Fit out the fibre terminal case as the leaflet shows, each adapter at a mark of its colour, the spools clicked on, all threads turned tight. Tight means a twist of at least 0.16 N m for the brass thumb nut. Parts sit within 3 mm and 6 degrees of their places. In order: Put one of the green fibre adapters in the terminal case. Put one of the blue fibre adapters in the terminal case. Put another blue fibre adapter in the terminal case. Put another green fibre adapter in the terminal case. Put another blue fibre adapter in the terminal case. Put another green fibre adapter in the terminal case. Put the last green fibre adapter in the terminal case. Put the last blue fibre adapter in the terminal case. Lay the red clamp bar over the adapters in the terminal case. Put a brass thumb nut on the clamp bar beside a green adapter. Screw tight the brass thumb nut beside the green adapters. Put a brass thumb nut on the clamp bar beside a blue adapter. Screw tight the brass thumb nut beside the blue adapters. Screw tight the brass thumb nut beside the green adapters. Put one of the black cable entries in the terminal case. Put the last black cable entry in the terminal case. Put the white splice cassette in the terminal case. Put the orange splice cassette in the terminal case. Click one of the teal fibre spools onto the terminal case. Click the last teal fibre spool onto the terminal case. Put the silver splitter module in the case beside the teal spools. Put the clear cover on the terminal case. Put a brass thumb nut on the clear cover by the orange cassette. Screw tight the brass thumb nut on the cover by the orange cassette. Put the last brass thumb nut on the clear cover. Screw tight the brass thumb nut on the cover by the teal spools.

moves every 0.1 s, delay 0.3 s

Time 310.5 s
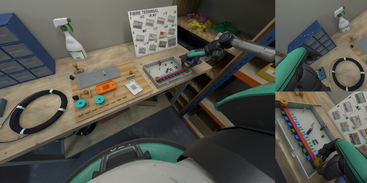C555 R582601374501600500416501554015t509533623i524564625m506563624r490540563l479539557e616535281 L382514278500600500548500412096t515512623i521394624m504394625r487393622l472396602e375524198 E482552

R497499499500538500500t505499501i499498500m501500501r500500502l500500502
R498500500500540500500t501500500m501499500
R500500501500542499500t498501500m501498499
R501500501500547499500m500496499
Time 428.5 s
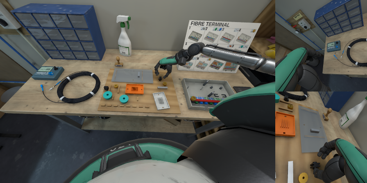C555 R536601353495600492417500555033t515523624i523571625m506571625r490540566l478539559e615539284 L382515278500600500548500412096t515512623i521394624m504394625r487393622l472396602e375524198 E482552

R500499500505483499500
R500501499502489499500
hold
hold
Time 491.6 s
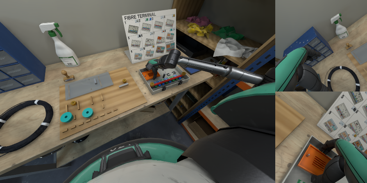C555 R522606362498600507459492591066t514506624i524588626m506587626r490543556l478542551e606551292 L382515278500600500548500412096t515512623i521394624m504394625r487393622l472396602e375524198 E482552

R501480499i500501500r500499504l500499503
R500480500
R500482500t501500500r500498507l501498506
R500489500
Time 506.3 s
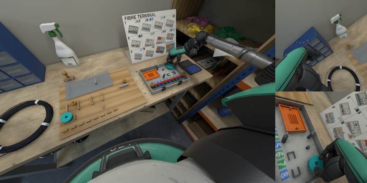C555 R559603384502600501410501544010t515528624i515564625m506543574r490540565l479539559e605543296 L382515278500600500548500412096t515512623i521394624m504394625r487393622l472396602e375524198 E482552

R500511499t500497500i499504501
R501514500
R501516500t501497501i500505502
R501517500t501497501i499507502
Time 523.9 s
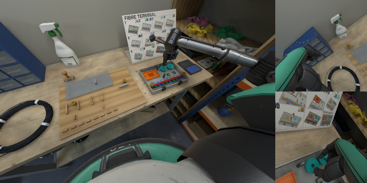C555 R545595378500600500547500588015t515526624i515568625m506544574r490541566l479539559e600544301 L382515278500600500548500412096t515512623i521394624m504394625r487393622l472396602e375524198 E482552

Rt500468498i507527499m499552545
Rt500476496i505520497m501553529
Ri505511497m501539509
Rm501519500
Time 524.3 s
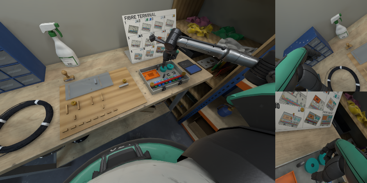C555 R545595378500600501547499588039t515512627i516584628m505547597r490541566l479539560e600544301 L382515278500600500548500412096t515512623i521394624m504394625r487393622l472396602e375524198 E482552

hold
hold
hold
hold
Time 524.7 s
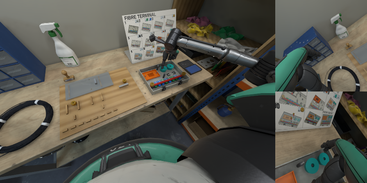C555 R545595378500600501547499588096t515488623i523605624m506603626r490541566l479539560e600544301 L382515278500600500548500412096t515512623i521394624m504394625r487393622l472396602e375524198 E482552

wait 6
R496494498500493499500t500506502i500496501m500498500
R492489495500486499500t500513502i500489501m500493500
R489490494500482499500t500517501i500484501m500488500
R489494493499481500500t500512500i500487500m500488500
R488497493499480500500t500509499i500488500m500488500
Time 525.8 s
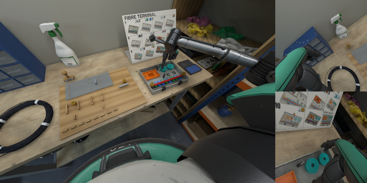C555 R545595378500600500546499589096t515488623i524605624m506606625r490541566l479539560e600543301 L382515278500600500548500412096t515512623i521394624m504394625r487393622l472396602e375524198 E482552

R489499493500480500500t500510500i500488500m500488500
R488500493500480500500t500514500i500487500m500488500
R489499493500480500500t500513500i500488500m500488500
R488499493500480499500t500510500i500488500m500488500e506494495
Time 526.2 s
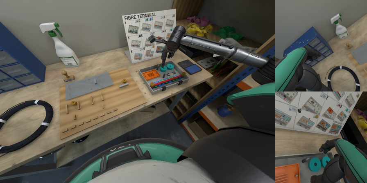C555 R540592376502600500518500598069t515506624i524588625m506592625r490541566l479539560e603542298 L382515278500600500548500412096t515512623i521394624m504394625r487393622l472396602e375524198 E482552

R488499493500480499500t500509500i500490500m500488500
R489499493500480500500t500508500i500495500m501488500
R489500493501480500500t500503500i500497500m501495500
R488500493501481500500t500503500m500496500
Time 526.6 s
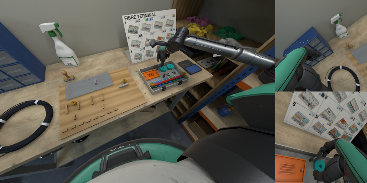C555 R536592373503600500493500600042t515519624i524574625m506579625r490541566l479539560e606540296 L382515278500600500548500412096t515512623i521394624m504394625r487393622l472396602e375524198 E482552

R488499493500481500500t501502499i500497499m500499499
R489499493500480500500t501510498i499494499m499495499r500500498l500500498
R489500493501480500500t500501500i500499500m500499500r500499500l500499500
R489500493501480500500t500506499i500498500m500497499r500500499l500500499
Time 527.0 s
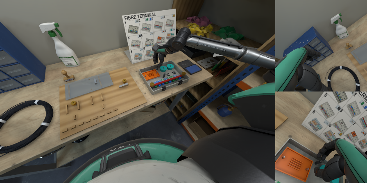C555 R530592370504600502461499592025t515526624i524566625m507567625r490541566l479539560e607539295 L382515278500600500548500412096t515512623i521394624m504394625r487393622l472396602e375524198 E482552

R489499494501480500500t500496501i501503501m500501501r500500501l500500501
R489499494500480500500t500497501
R488500494500480500500
R488500493501480500500i500501500
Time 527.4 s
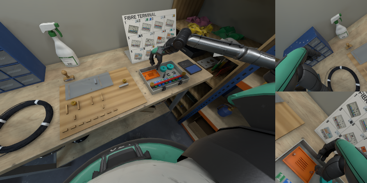C555 R526592367504600504436499577017t515531624i523563625m506564625r491540565l478539559e607539295 L382515278500600500548500412096t515512623i521394624m504394625r487393622l472396602e375524198 E482552

R489500493501481500500
R489499493501481499500
R489499493501480499500
R488500493501480500500e493502507
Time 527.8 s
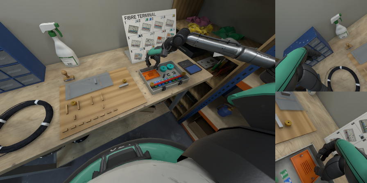C555 R521592364503600506417500556021t515528625i524565626m506565626r490540566l478539559e606540296 L382515278500600500548500412096t515512623i521394624m504394625r487393622l472396602e375524198 E482552

R489500493501480500500e492501508
R489500494501480500500e491501509
R489500494501480500500
R488500493500480500500
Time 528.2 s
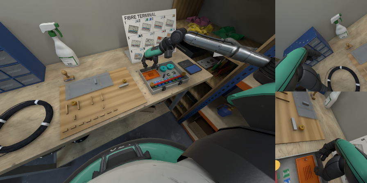C555 R516592361502600508405500530022t515528625i524565625m506565626r490540566l478539559e603541299 L382515278500600500548500412096t515512623i521394624m504394625r487393622l472396602e375524198 E482552

R489499493500480500500
R489499493501480500500
R489500493501480500500
R489500494501480500500
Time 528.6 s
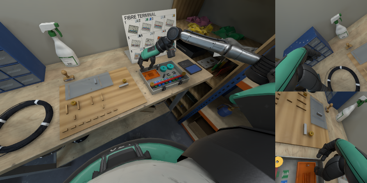C555 R511592358500600509400500501022t515528625i524565625m506565626r490540566l478539559e599542302 L382514278500600500548500412096t515512623i521394624m504394625r487393622l472396602e375524198 E482552

R489500494501481500500
R489500493501481501500
R489500493500480501500
R489500494500480500500
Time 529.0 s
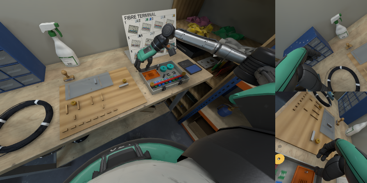C555 R507591356498599510403500476022t515528625i524565625m506565626r490540566l478539559e593545306 L382514278500600500548500412096t515512623i521394624m504394625r487393622l472396602e375524198 E482552

R488499494501480500500
R488500493501480500500
R489500493501480500500e480499510
R489500493501480501500e481498509
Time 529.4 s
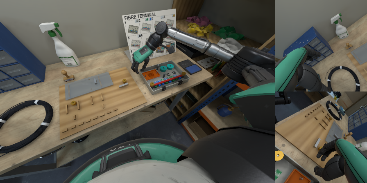C555 R502592352494599509416500446022t515528625i524565625m506565626r490540566l478539559e586546310 L382514278500600500548500412096t515512623i521394624m504394625r487393622l472396602e375524198 E482552

R489499494501480501500
R489500494500480500500
R488500494500481500500
R488500494500481501500
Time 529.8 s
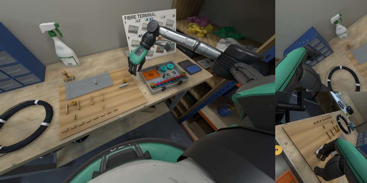C555 R497592349490599508435500424022t515528625i524565625m506565626r490540566l478539559e578547314 L382515278500600500548500412096t515512623i521394624m504394625r487393622l472396602e375524198 E482552

R489500494501480501500
R489499493501480501500
R489499493501480500500
R488500494500480500500
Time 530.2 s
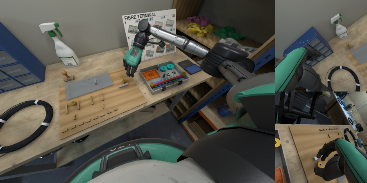C555 R492592347487599505459500409022t515528625i524565625m506565626r490540566l478539559e569547317 L382515278500600500548500412096t515512623i521394624m504394625r487393622l472396602e375524198 E482552

R488501494500480501500e476495504
R488501494500480501500
R489500494500480501500
R489502493500480501500
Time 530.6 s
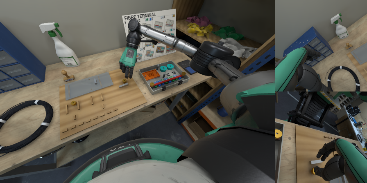C555 R487592344485599502487500401022t515528625i524565625m506565626r490540566l478539559e559547319 L382515278500600500548500412096t515512623i521394624m504394625r487393622l472396602e375524198 E482552

R488503494501481501500e477492502
R488506494501480500500e477490501
R489509494500481500500e477494499
R491516495500484501500
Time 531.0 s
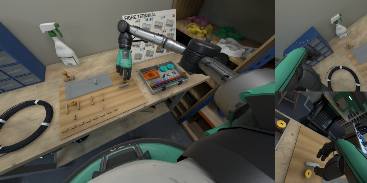C555 R483592341484599497516500401022t515528625i524565625m506565626r490540566l478539559e550546319 L382515278500600500548500412096t515512623i521394624m504394625r487393622l472396602e375524198 E482552

R494521497500489501500
R497516497500494500500
R499506499
hold
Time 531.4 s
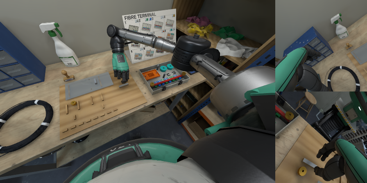C555 R478596338484599493542500409022t515528625i524565625m506565626r490540566l478539559e541543319 L382515278500600500548500412096t515512623i521394624m504394625r487393622l472396602e375524198 E482552

hold
R500503498503501494500e494495500
R499507498506501488500e487491498
R498510498506501488500e484495497
